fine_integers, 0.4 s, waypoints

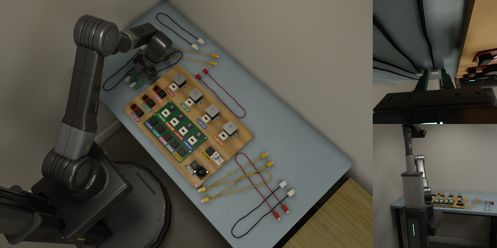R 455 216 18, -70 14 -70, -20 -98 0, 31. Base. Camera 230 -498 1237, 20 32 -93, 74 -67 -7
45507,21560,1771,-28184,2813,11754,3100,0,0,0

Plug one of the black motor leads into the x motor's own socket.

45537,21535,1781,-28187,2818,11768,0,6,-1,0
